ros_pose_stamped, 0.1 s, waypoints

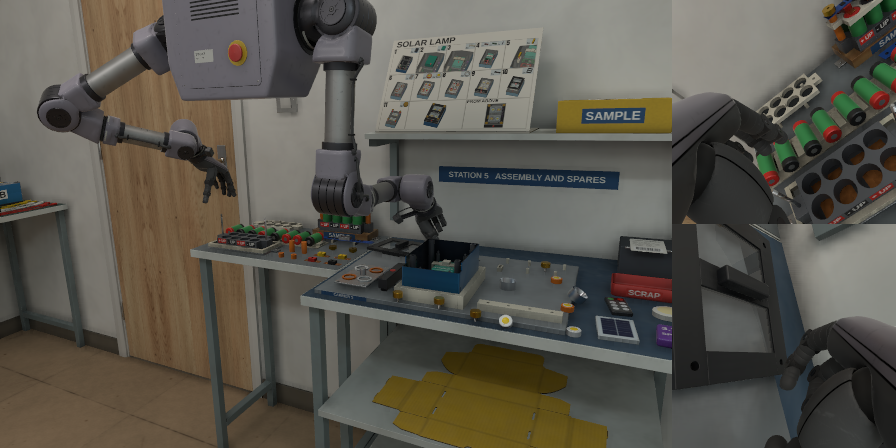R 447 -285 48, 23 -40 -89, 86 51 0, 23, tips 16 20 108, 23 72 110, 5 43 74, -11 40 66, -27 38 59. L 275 360 178, 0 0 -100, -100 0 0, 96, tips 15 12 123, 26 -105 124, 5 -106 125, -16 -106 122, -40 -102 103. Base. Camera -901 -718 451, 85 48 -23, 48 -87 -3
right_pose: {position: {x: 0.4474, y: -0.2849, z: 0.0476}, orientation: {x: 0.483, y: 0.844, z: -0.118, w: 0.204}}
right_gripper: {position: 0.0225}
right_thumb: {thumb_x: 0.0156, thumb_y: 0.0204, thumb_z: 0.1084}
right_index: {index_x: 0.0232, index_y: 0.0725, index_z: 0.1100}
right_middle: {middle_x: 0.0050, middle_y: 0.0434, middle_z: 0.0743}
right_ring: {ring_x: -0.0113, ring_y: 0.0402, ring_z: 0.0656}
right_little: {little_x: -0.0271, little_y: 0.0377, little_z: 0.0590}
left_pose: {position: {x: 0.2746, y: 0.3602, z: 0.1784}, orientation: {x: -0.707, y: 0.707, z: 0.000, w: 0.000}}
left_gripper: {position: 0.0960}
left_thumb: {thumb_x: 0.0150, thumb_y: 0.0120, thumb_z: 0.1231}
left_index: {index_x: 0.0259, index_y: -0.1054, index_z: 0.1244}
left_middle: {middle_x: 0.0050, middle_y: -0.1062, middle_z: 0.1253}
left_ring: {ring_x: -0.0161, ring_y: -0.1064, ring_z: 0.1217}
left_little: {little_x: -0.0397, little_y: -0.1020, little_z: 0.1032}
base: {forward: 0.0000, left: 0.0000, turn_left: 0.000}

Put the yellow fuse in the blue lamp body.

right_pose: {position: {x: 0.4470, y: -0.3046, z: 0.0489}, orientation: {x: 0.569, y: 0.774, z: -0.156, w: 0.231}}
right_gripper: {position: 0.0232}
right_thumb: {thumb_x: 0.0156, thumb_y: 0.0206, thumb_z: 0.1082}
right_index: {index_x: 0.0234, index_y: 0.0732, index_z: 0.1104}
right_middle: {middle_x: 0.0050, middle_y: 0.0435, middle_z: 0.0734}
right_ring: {ring_x: -0.0116, ring_y: 0.0408, ring_z: 0.0651}
right_little: {little_x: -0.0273, little_y: 0.0376, little_z: 0.0590}
left_pose: {position: {x: 0.2740, y: 0.3598, z: 0.1782}, orientation: {x: -0.707, y: 0.707, z: 0.000, w: 0.000}}
left_thumb: {thumb_x: 0.0150, thumb_y: 0.0119, thumb_z: 0.1231}
base: {forward: -0.0001, left: 0.0000, turn_left: 0.000}
